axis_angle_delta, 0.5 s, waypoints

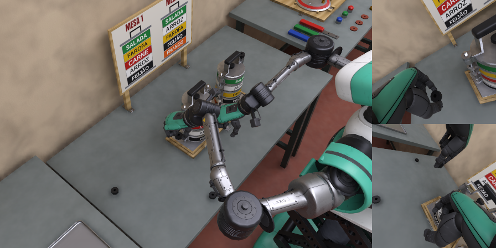R 456 144 169, -1 0 -100, 84 55 -1, 26, tips 15 18 124, 15 75 125, 6 43 74, -10 40 66, -21 39 60. L 555 283 216, -1 0 -100, -98 -21 1, 12, tips 15 -27 125, 15 -65 125, 6 -44 65, -10 -42 58, -22 -41 53. Base. Camera 36 869 1201, 41 -50 -76, -77 -64 0

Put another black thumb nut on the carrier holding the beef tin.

right position: -5.3 11.1 -7.5; rotation: 0.03 -0.01 1.00 20.0; gripper: 2.6; thumb: 0.0 0.0 0.0; index: 0.0 0.0 0.0; middle: 0.0 0.0 0.0; ring: 0.0 0.0 0.0; little: 0.0 0.0 0.0
left position: 6.7 -8.7 6.5; rotation: -0.11 -0.75 -0.65 0.7; gripper: 0.0; thumb: 0.1 -1.3 -0.3; index: 0.2 1.3 -0.3; middle: 0.0 0.0 -0.2; ring: 0.0 0.0 -0.1; little: 0.0 0.0 -0.1
base: 0.0 0.0 0.0
